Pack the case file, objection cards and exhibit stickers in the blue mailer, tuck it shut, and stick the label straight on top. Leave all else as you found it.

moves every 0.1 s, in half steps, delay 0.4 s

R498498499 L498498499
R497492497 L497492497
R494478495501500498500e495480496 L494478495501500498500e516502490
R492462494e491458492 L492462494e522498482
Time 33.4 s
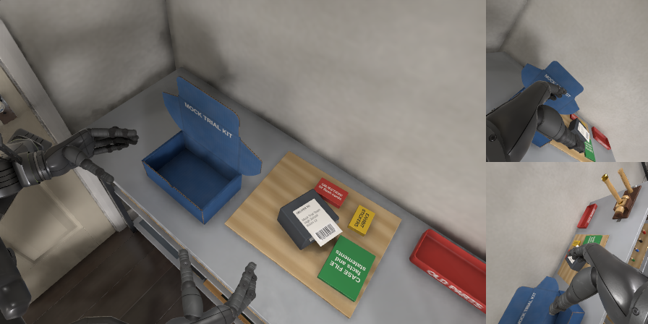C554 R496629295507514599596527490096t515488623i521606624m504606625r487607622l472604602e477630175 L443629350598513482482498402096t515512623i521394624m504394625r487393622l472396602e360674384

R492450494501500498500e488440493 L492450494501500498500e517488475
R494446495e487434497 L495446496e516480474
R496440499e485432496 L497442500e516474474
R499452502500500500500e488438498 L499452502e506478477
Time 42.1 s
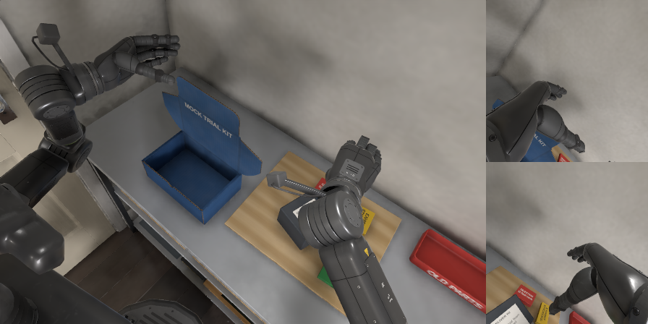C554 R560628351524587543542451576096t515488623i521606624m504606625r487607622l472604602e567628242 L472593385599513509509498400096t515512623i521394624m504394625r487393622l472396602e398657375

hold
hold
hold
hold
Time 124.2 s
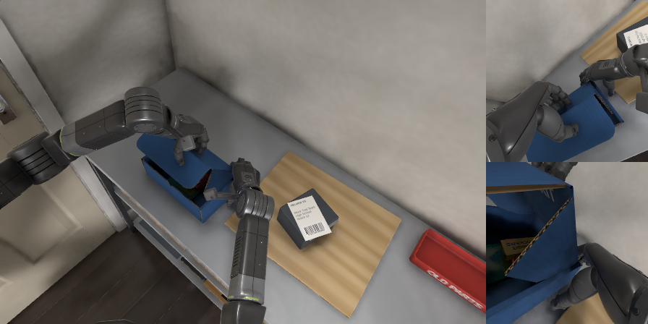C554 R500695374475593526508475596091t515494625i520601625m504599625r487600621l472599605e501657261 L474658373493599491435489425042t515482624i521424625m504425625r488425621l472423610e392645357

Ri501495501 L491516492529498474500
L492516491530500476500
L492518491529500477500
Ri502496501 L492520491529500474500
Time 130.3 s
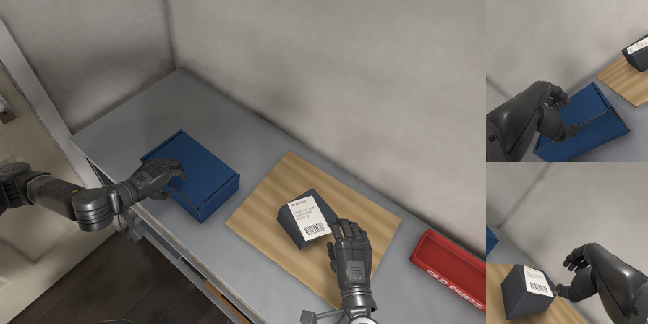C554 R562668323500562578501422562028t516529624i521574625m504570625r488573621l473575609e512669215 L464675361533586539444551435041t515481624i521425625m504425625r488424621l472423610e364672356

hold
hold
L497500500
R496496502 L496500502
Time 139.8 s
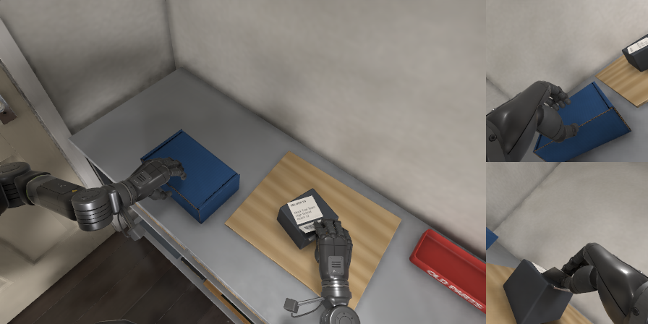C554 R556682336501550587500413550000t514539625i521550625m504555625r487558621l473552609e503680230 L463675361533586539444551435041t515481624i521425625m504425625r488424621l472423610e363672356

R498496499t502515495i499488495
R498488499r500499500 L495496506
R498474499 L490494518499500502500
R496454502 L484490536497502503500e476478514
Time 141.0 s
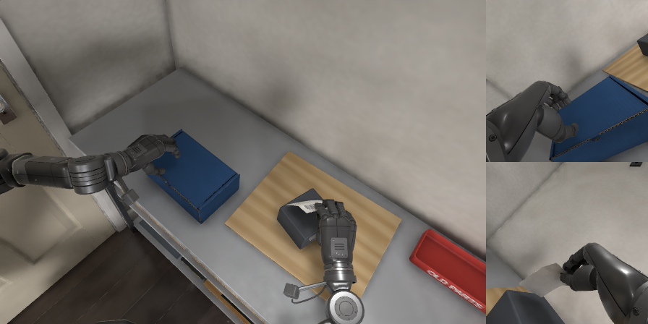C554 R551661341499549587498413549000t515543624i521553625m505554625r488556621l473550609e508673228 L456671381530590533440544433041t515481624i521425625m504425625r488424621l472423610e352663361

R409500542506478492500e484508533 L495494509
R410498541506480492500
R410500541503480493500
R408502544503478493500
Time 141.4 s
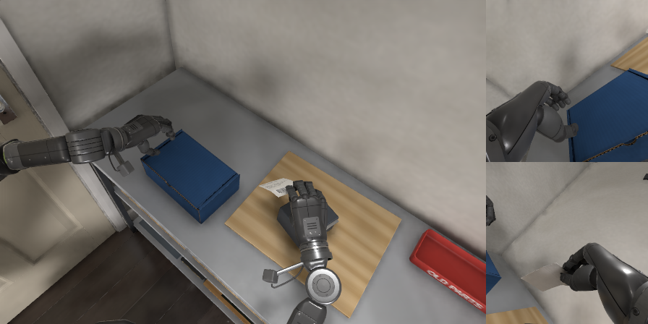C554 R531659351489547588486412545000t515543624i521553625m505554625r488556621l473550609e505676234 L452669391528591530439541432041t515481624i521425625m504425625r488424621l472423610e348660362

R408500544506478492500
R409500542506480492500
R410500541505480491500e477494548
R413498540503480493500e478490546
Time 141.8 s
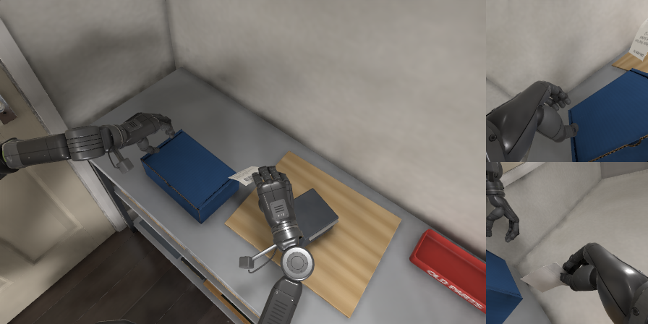C554 R512660360478545587474412539000t515543624i521553625m505554625r488556621l473550609e501678242 L452669392528591530439541432041t515481624i521425625m504425625r488424621l472423610e348660362

R417498538505482494500e474490548
R429500533504484495500
R447498524504488495500
R470500512503492497500
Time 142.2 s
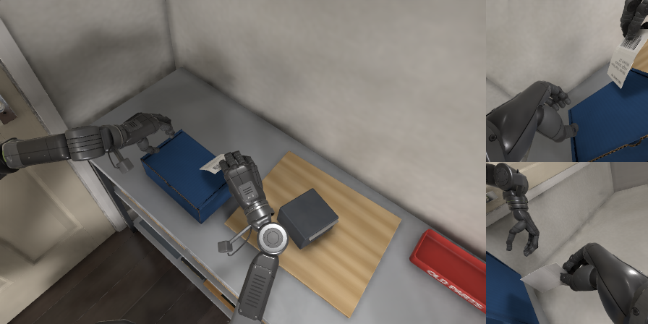C554 R492660370467543584464412531000t515543624i521553625m505554625r488556621l473550609e495677253 L452669392528591530439541432041t515481624i521425625m504425625r488424621l472423610e348660362

R487498503
R500496497500500500500
Rt501514495m500492497
hold
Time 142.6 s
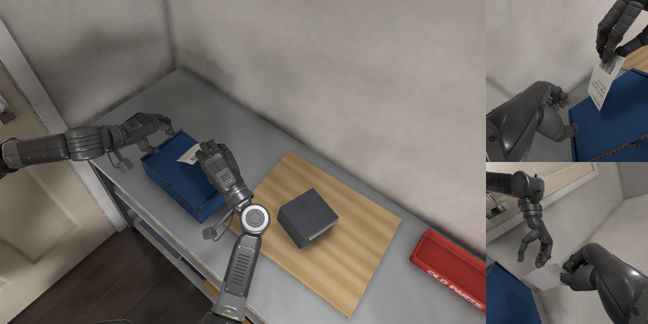C554 R480660375461542582458413525000t515543624i521553625m505554625r488556621l473550609e490676260 L452669392528591530439541432041t515481624i521425625m504425625r488424621l472423610e348660362

hold
R500498497
R501498496
L501496496
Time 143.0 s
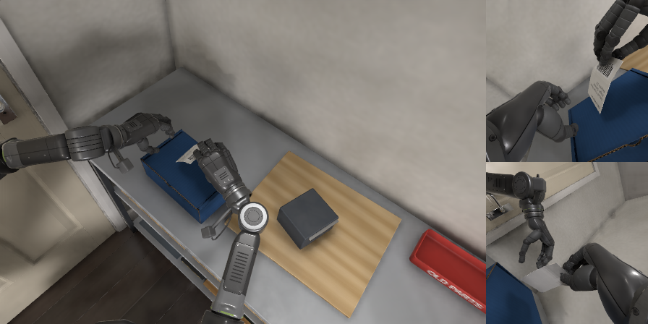C554 R480660375461542582458413525000t515543625i521553625m504554625r488556621l473550609e490676260 L452669392528591530439541432041t515481624i521425625m504425625r488424621l472423610e348660362

hold
hold
hold
R493502502495502503500
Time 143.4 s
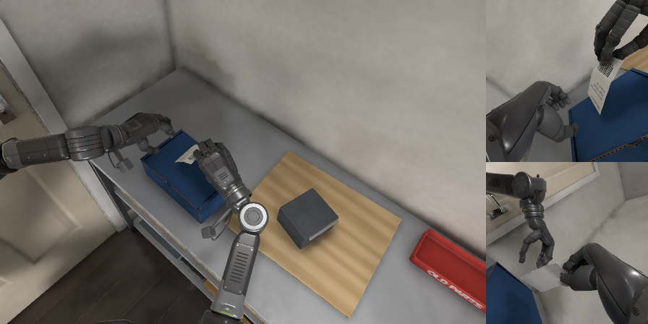C554 R480660375461542582458413525000t515543625i521553625m504553626r488556621l473550609e490676260 L452669392528591530439541432041t515481624i521425625m504425625r488424621l472423610e348660362

R487510507492502506500
R479524514491502508500
R473534517492502506500
R481536513
R493532502
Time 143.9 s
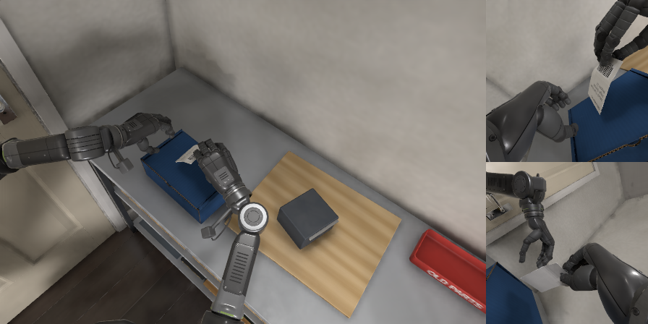C554 R479661376461544581460413527000t515543625i521553625m504553626r488556621l473550609e490676260 L452669392528591530439541432041t515481624i521425625m504425625r488424621l472423610e348660362

R505530494
R510528488
R511528486
R510528488
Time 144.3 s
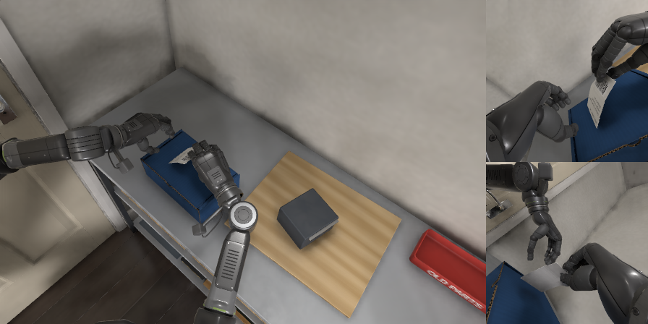C554 R475669379460546579463413531000t515543625i521553625m504553626r488556621l473550609e486679262 L452669392528591530439541432041t515481624i521425625m504425625r488424621l472423610e348660362

R509528489
R508526491
R505514494
R501502496
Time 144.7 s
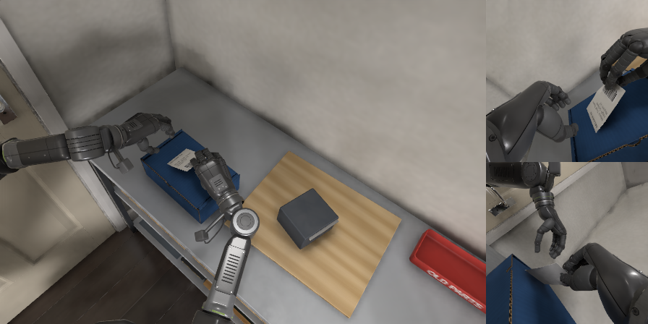C554 R477676377460545580463412531000t515543625i521553625m504553626r488556621l473550609e485681260 L452669391528591530439541432041t515481624i521425625m504425625r488424621l472423610e348660362

hold
hold
L504502498496504502500
Rm500493495 L508504496492508504500
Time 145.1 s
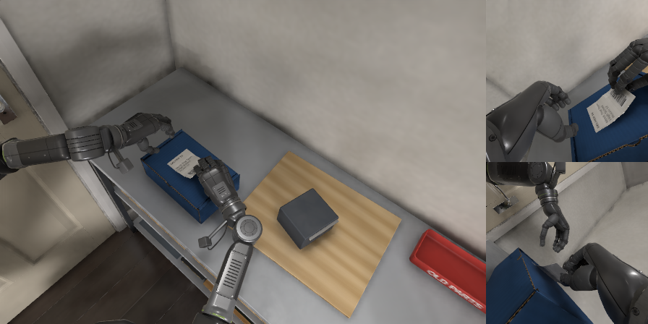C554 R478680376460545580463412531000t515543625i521553625m504553626r488556621l473550609e484682260 L452669392528591530439541432041t515481624i521425625m504425625r488424621l472423610e348660362

L514508496486512504500
L519514495482516506500
L524518496478520508500
L524518496475522508500
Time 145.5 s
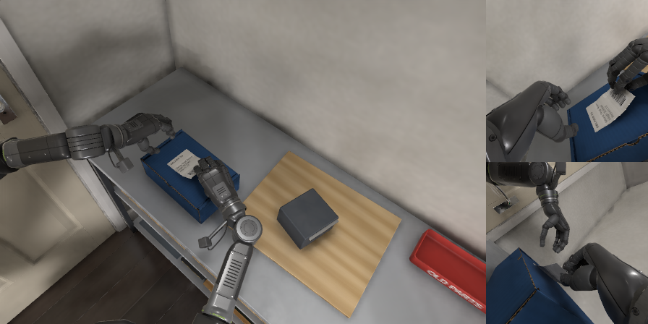C554 R478680376460545580463413531000t515543625i521553625m504553625r488556621l473550609e484682260 L453670391527592527436538433041t515481624i521425625m504425625r488424621l472423610e348659362

L525516495475522505500
L525516495475522505500
L522516495477520507500
L521518494479520506500
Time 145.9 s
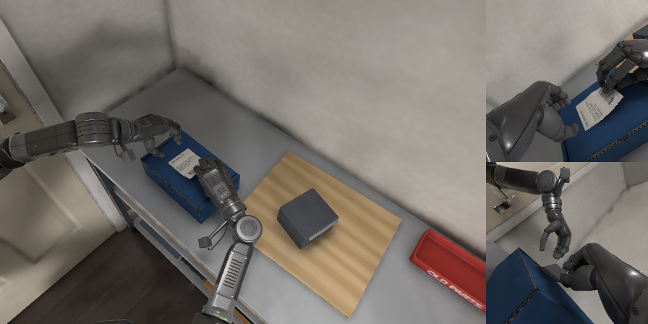C554 R478680376460545580463413531000t515543625i521553625m503553624r488556621l473550609e484682260 L458675390524597505424522439041t515481624i521425625m504425625r488424621l472423610e352657363

L517522495486514504500
L511524496490508502500
L507524495
L501518496
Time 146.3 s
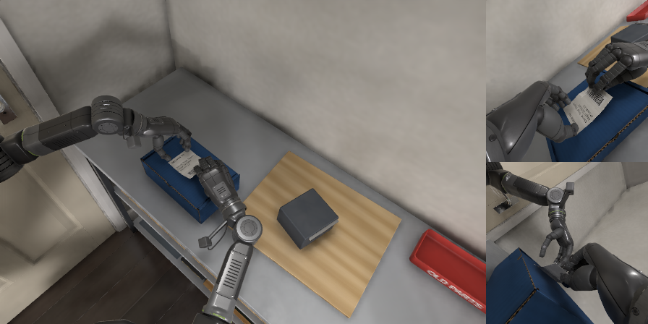C554 R478680376460545580463413531000t515543625i521553625m503553624r488556621l473550609e484682260 L462679389519597487416510447041t515481624i521425625m504425625r488424621l472423610e359657363

L500510497
Le499496502
hold
Lr499499501
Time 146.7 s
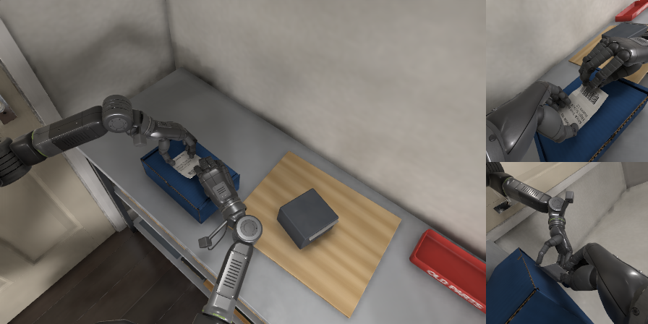C554 R478680376460545580463413531000t515543625i521553625m503553624r488556621l473550609e484682260 L464683388518597482414507450041t515481624i521425625m504425625r488425621l472423610e361658362

Rt500511496i499491496m501495498 Lm500500501
Rt500504499i500497499m500498499
Rt500499500i500501500m500501500r500501500l500501500
Ri500501500m500501500r500502500l500502500 Lr499498501
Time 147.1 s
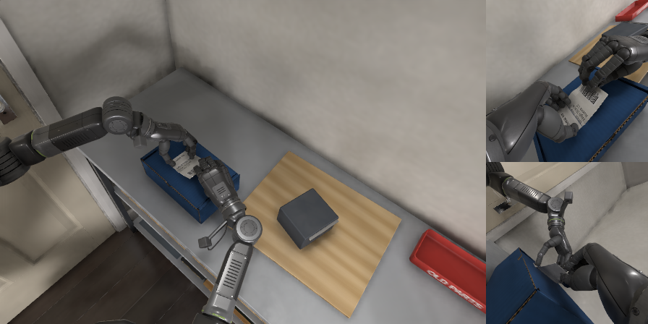C554 R478680376460545580463413531000t515543625i521553625m503553624r488556621l473550609e484682260 L464684388518597483414507450041t515481624i521425625m504425625r488425621l472423610e361657363

Rt500498500i500502500m500502500r500503500l500503500
Rt500497500i500503500m500503500r500503500l500503500
Rt500492500i500506500m500506500r500506500l499507500 Lm499500500
Rt500486499i500510500m500511500r500510500l500514500
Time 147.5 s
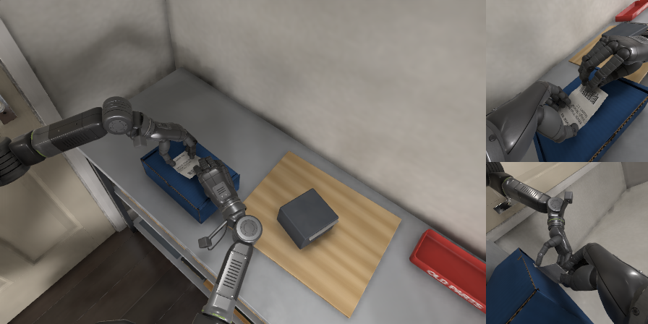C554 R478680376460545580463412531000t515541625i522555626m503554625r488557621l473551609e484682260 L464683388518597483414508450041t515481624i521425625m504425625r488425621l472423610e361657363

Rt500485499l500513500 Lr499497501
Rt499487498m501505501r500504501l500509500
Ri499502500r500500501l500504500
Rr500498500l500502500 Lr500497501
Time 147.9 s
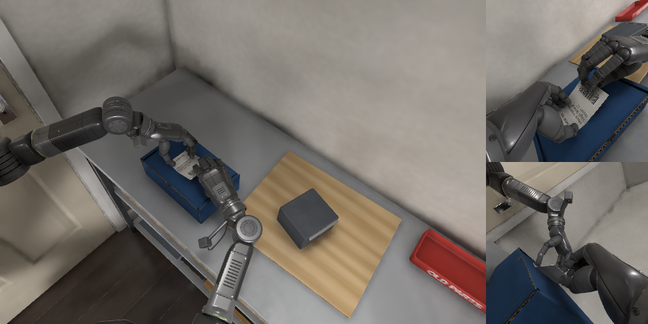C554 R478680376460545580463413531016t516531625i522562625m503563625r488565621l473561610e484682260 L464683388518597483414508450041t515481624i521425625m504425625r487425622l472423610e361657363

Rt499498500
Rt499500501 Lm501499500r500497501
Rt499501501
Rt499502501 Lr499496501
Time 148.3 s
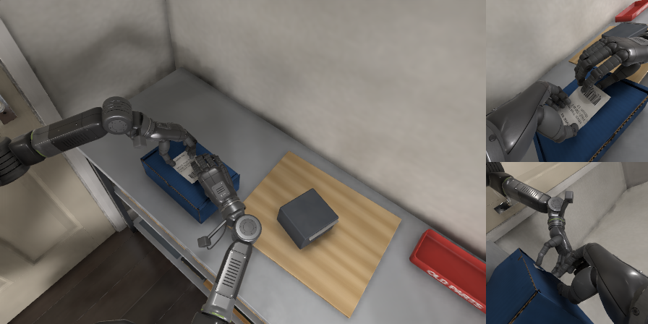C554 R478680377460545580463412531028t515523623i521566625m504566626r488567622l473568609e484682260 L464683388519597483414508450041t515481624i521425625m503425625r488425622l472423610e361657363

hold
Rt499502500
Rt499502500 Lm500501500
R505496491t499502500 Lr499496500
R511492480t499502500e515504481
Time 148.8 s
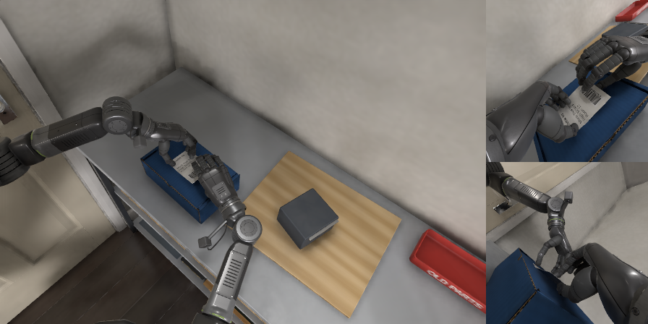C554 R478680376460545580463412531026t515524624i521566625m504566626r488566621l473568609e484682260 L464683388518597483414508450042t515481624i521425625m504424625r488425622l472423610e361657363

R519488467t499502500e522506469
R528482456e526506462
R540474448t500502500e531502458 Lr500500501
R552464442e537496458 Lm499499500
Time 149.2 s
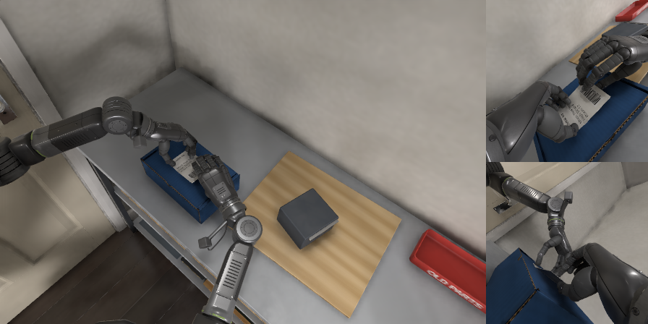C554 R479680375460545580463413531024t515526624i521566625m504566626r488566621l473568609e485682258 L464684388518597483414508450041t515481624i521425625m504425625r487423622l472423610e361658363

R561458441e540488458 L503504493r500501501
R565456439e538484459 L513504484
R564456441t500499500e536482462 L523504475r500501500
R560458445e532482467 L528504469r501501500
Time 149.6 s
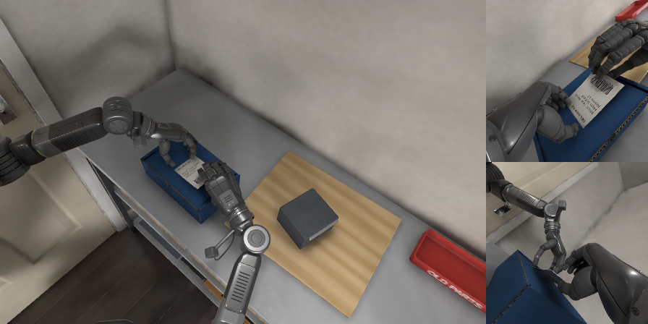C554 R487675365460546580463413532022t514529624i521566625m504566626r488566621l473568609e492683249 L464684388518597483414508450041t515481624i521425625m504425625r487422622l472423610e361658363

R549464455e526482475 L532504467
R538474466t501499500e518486481 L531504468
R519484480 L531504468
R508494491 L529504467m501500500
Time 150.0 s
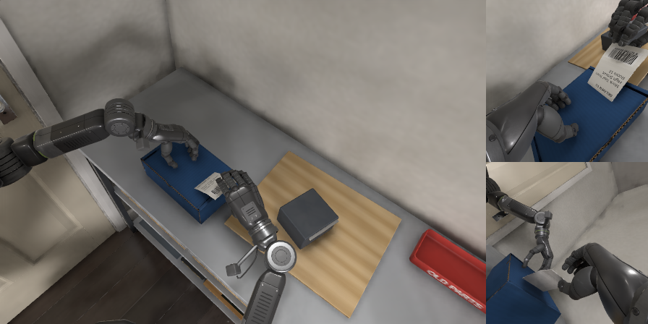C554 R501666353460545580463413531022t515528624i521566625m504566626r488566621l473568609e500680240 L468684385518597483414507450041t515481624i521425625m504424625r487424621l472423610e364658362

L529504467
L526504472
L519504480r500498501
L509504489
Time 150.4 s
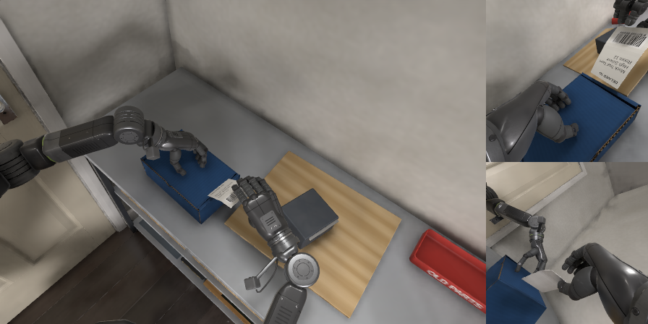C554 R506662348460545580463412531023t515528624i521566625m504566626r488566621l473568609e502678238 L474684379518597483414507450041t515481624i521425625m504425625r488425621l472423610e370658361

Lr500497501
hold
hold
Lr500496501
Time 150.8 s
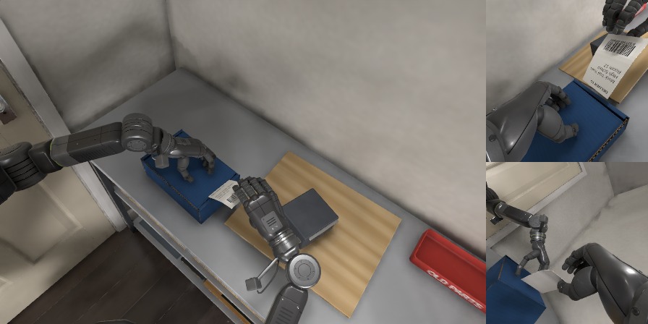C554 R506662348460545580463412531023t515527624i521566625m504566626r488566621l473568609e502678238 L479684375518597483414507450041t515481624i521425625m504425625r488426621l472423610e373658360

hold
R497498500t499500500
Lr500496502
Rt499501500
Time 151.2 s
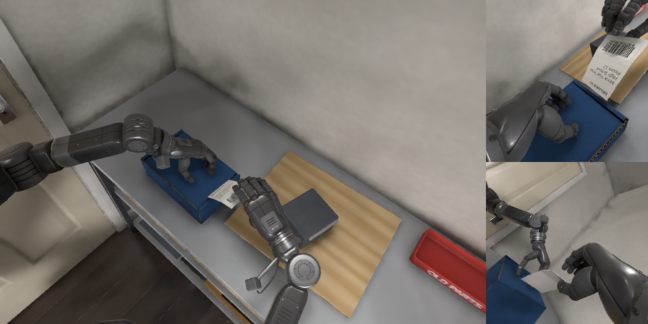C554 R506662348460545580463412531023t515527624i521566625m504566626r488566621l473568609e502678238 L479684375518597483414507450041t515481624i521425625m504425625r488425621l472423610e373658360

Lr500495502
Lr500495501
hold
Rt501500500
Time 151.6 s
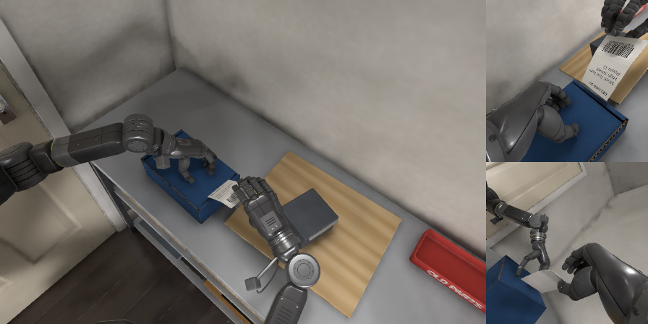C554 R506662348460545580463412531023t515528624i521566625m504566626r488566621l473568609e502678238 L479684375518597483414507450041t515481624i521425625m504425625r488425622l472423610e373658360

Rt501503500i500497500m500497500r499498500l500497500 L500502497r500494501
Rt501505500i500495500m500494500r499496500l500495500 L497488497
Rt500505500i500495500l500495500 L492472501500500500500
Rt500505500i500494500m500494500r500496500l500495500 L474460513510492498500r500501500
